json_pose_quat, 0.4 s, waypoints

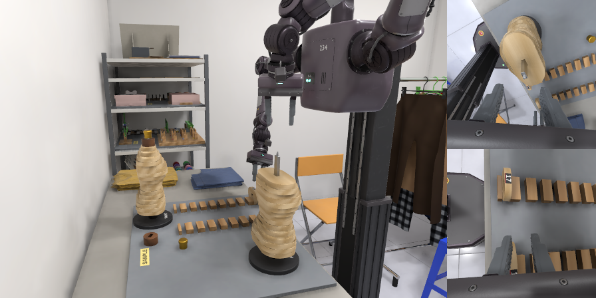R 218 -272 143, 27 48 -83, 96 -3 29, 25. L 349 161 468, -13 -20 -97, 84 -55 0, 49. Base. Camera 736 898 580, -28 -93 -23, -96 29 0
{"right": {"position": [0.218, -0.272, 0.143], "rotation": [0.072, -0.662, -0.691, -0.281], "gripper": 0.025}, "left": {"position": [0.349, 0.161, 0.468], "rotation": [0.058, 0.872, 0.473, -0.107], "gripper": 0.049}, "base": [0.000, 0.000, 0.000]}

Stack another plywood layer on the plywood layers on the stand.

{"right": {"position": [0.213, -0.342, 0.111], "rotation": [0.176, -0.700, -0.667, -0.182]}}
